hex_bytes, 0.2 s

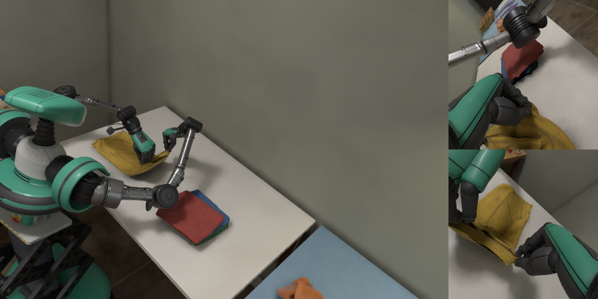R -71 1065 1302, -2 100 1, -78 -2 63, 0, tips 16 38 125, 22 53 126, 3 52 125, -13 47 122, -28 49 110. L -170 1058 1179, 6 100 4, -79 2 62, 0, tips 15 -40 125, 21 -51 126, 5 -47 126, -13 -47 122, -28 -49 109. Base. Camera 1197, 11 61 78, 98 -18 0

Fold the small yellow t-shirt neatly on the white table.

802925713800800800FFF8008008008008008008008008008008008008008008008119267028317F37FBFFF800800800800800800800800800800800800800800800800800800
